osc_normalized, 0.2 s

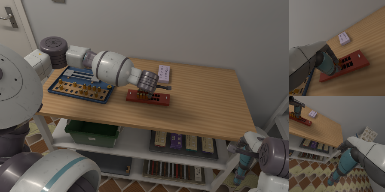R 469 -596 237, 0 0 -100, 100 0 0, 119, tips 21 -13 152, 30 130 154, 6 130 155. L 793 -131 66, 13 4 -99, -90 -42 -14, 1, tips 22 -44 153, 24 -74 154, 9 -56 79. Base. Camera 20 -418 831, 67 27 -69, 43 -90 6

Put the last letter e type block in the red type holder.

[0.000, 0.000, 0.000, 0.000, 0.000, 0.000, -1.00, 0.000, 0.000, 0.000, 0.000, 0.000, 0.000, 0.000, 0.000, 0.000, 0.001, 0.000, -0.027, 0.000, 0.000, 0.000, 1.00, 0.000, 0.000, 0.000, 0.000, 0.000, 0.000, 0.000, 0.000, 0.000, 0.000, 0.000, 0.000]
